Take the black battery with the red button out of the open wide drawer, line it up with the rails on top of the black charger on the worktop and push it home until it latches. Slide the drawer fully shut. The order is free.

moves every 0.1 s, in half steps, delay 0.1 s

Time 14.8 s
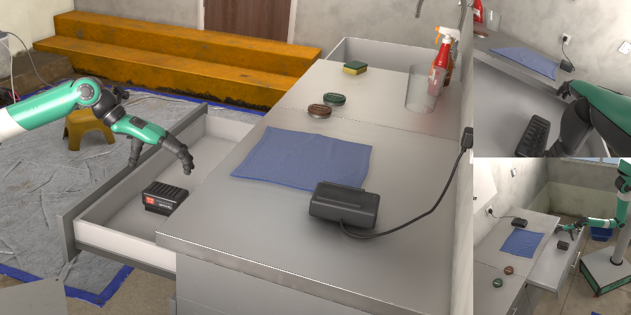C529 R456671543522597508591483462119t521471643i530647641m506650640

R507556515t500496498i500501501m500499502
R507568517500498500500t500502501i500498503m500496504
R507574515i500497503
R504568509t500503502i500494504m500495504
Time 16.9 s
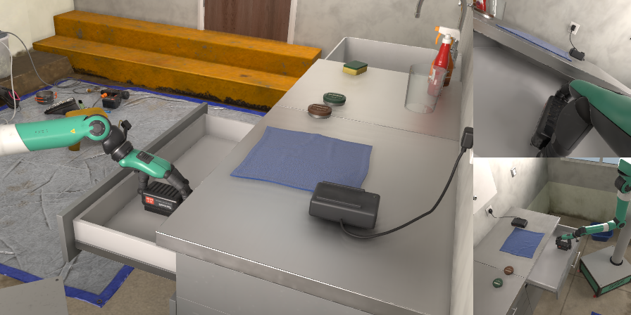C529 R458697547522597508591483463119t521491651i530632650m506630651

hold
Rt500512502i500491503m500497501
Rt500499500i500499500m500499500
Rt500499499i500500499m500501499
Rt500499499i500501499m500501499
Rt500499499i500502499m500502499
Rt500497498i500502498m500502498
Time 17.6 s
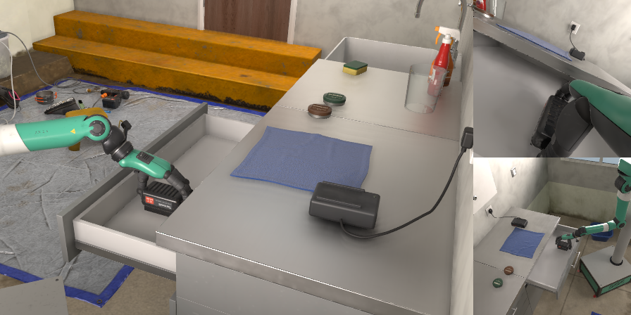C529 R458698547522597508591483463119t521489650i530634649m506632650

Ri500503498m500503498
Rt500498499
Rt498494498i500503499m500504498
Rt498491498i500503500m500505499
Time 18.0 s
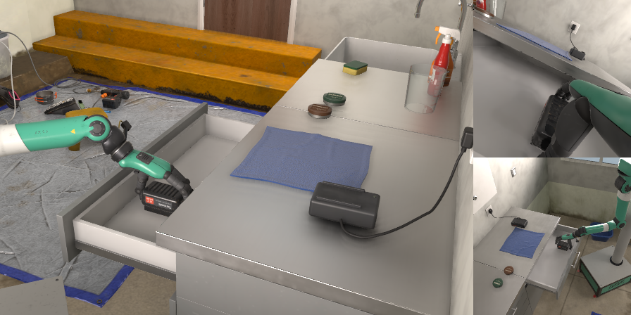C529 R458698547522597508591483463119t521485648i530637647m506636648

R500500500502500502500t499491497i500503500m500506499
R502498498507500505500t500493498i500503500
R503496495514500510500t502497499i500501500
R503494495517500513500t502498499
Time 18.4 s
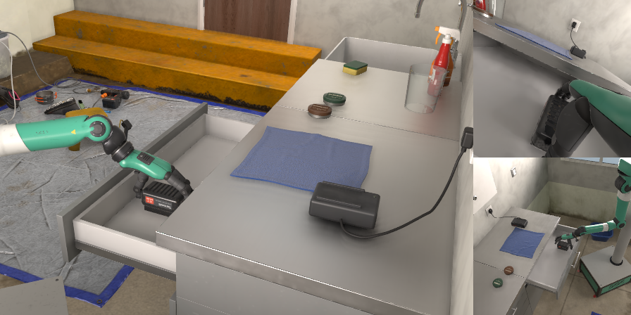C529 R458697547518597514592489462119t520475646i530641646m505642647

R503494495517498513500
R503496495514498510500
R504496497509500506500
hold
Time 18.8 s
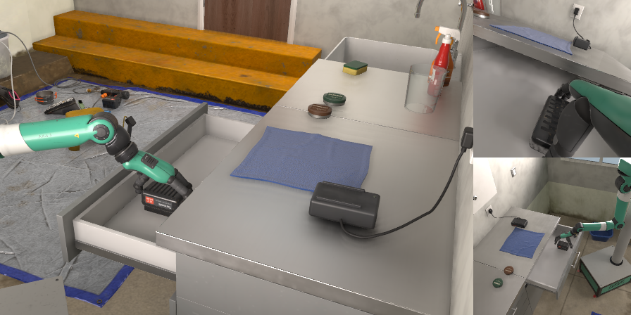C529 R458697546510597524593500462119t522475645i530641647m505642647

hold
hold
Rt499504503i499496503m500496503
hold
Ri500495503m500496503
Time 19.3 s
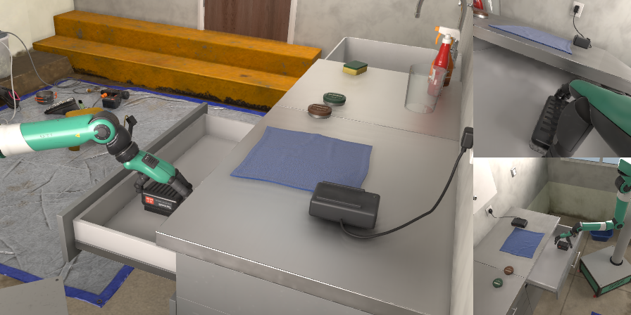C529 R458696546510597524593500462119t521477647i530638649m505639649

Rt500504502i500494503m500495503
Rt501505503i500495503m500495503
Ri500495503m500495503
Rt501499499i500500499m500495502
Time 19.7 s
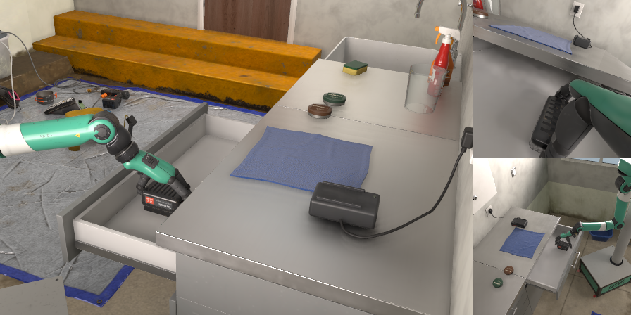C529 R458696546510597524593500462119t521479649i530636651m506633653

Ri500499500m500495502
Rm500495501
Rm500496500
Rt500512504i500492503m500495501
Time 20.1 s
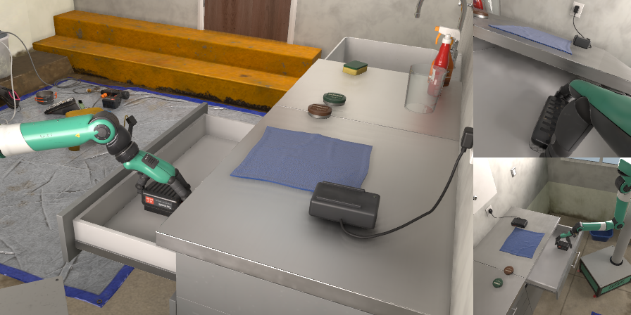C529 R458696546510597524593500462119t522479648i530635651m506628654

Rt500525506i499483504m500491501
Rt500535506i499477505m500487502
Rm500487501
Rt500530504i499480504m500487500
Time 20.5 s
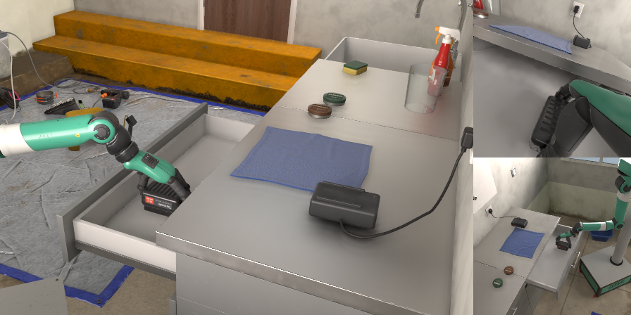C529 R458696546510597524593500462117t522489651i530629652m506625655

Ri499479505
hold
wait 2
R500488498t500526503m500486501
R500472498
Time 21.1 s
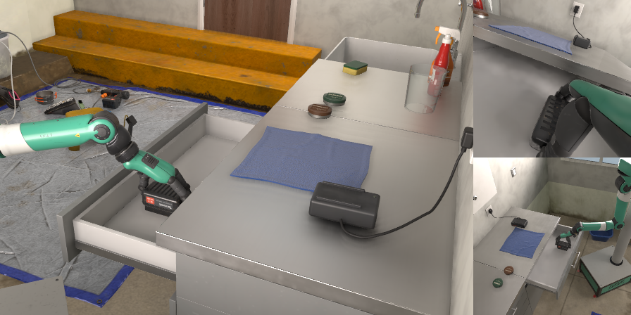C529 R458696546510597524593500462119t522490652i530633651m505627655

R504448499
R506428499
R506410497
R504398497
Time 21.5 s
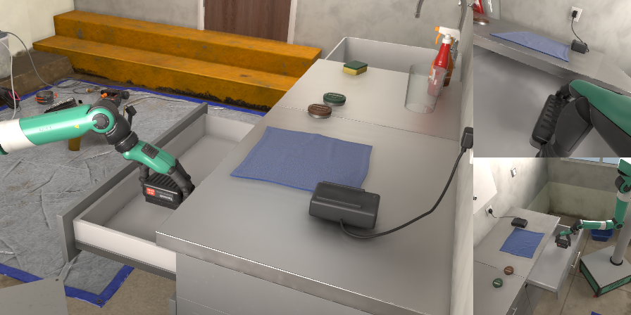C529 R459684546510597524593500462119t522491652i530636650m505628655

R506392497
R507392497
R513392491
R520394486t499524502i500471507m501483501
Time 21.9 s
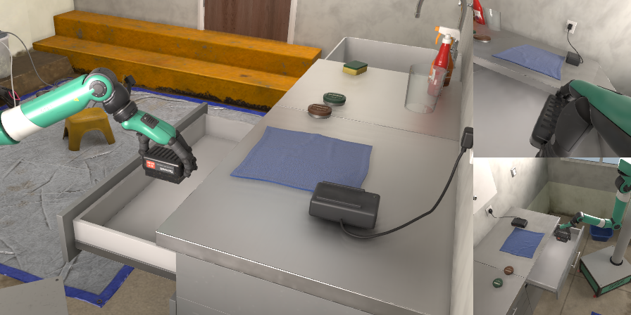C529 R460662545510596524593500462119t522491652i530636650m505628655

R535402479500498502500
R549412468
R563426457498498500500
R572442451
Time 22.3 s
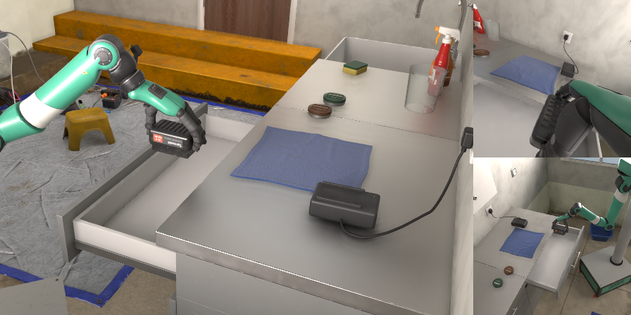C529 R470640538509597524593500463119t522491652i531636650m506629655

R579460446500498498500
R583474443500498498500
R584482441500498498500
R586484441500498498500
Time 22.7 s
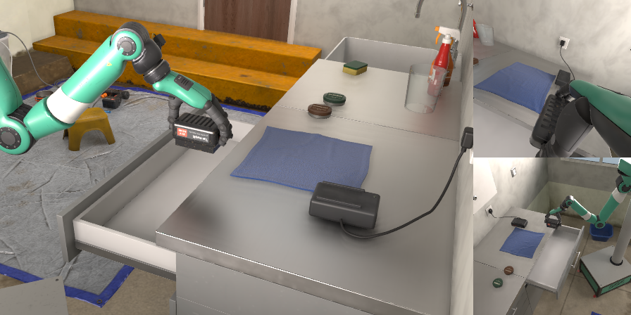C529 R486635527508597525594501465119t522491652i531636650m506629655

R586486441
R586488441500498498500t498522502i499470507m499482501
R584488441
R584488441497500496500
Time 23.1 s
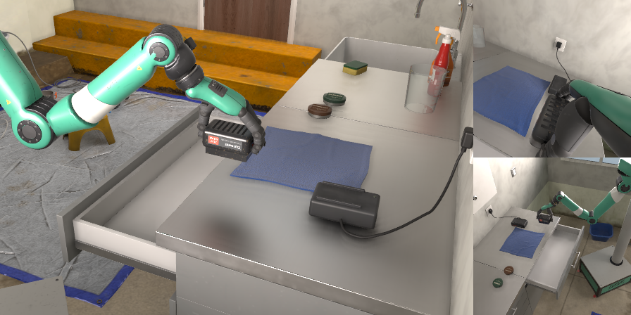C529 R505633513507597525594502467119t522491652i530636650m506629655

R585490443497500496500
R587492442499498496500
R586496441
R587498442
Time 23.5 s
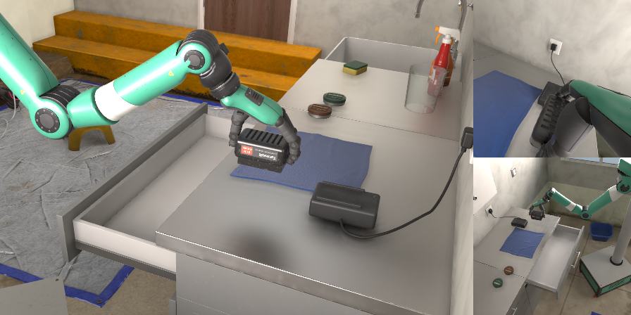C529 R524632500507597525595501469119t522491652i530636650m506629655

R584500441499500496500t498521502i499469507
R585500443
R578502448
R567504456497500496500
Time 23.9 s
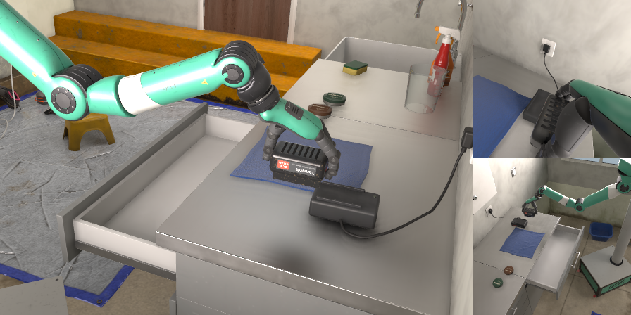C529 R543633487507596525595501469119t522491652i530635650m506629655

R547504469
R531500480
R515498491
hold
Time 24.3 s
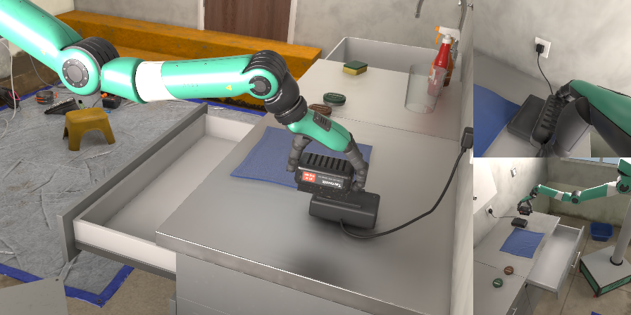C529 R552634481507597525595501470119t522491652i530635650m506629655

Rt498520502i500468507m500482501
hold
R502498502
R508500509498500498500
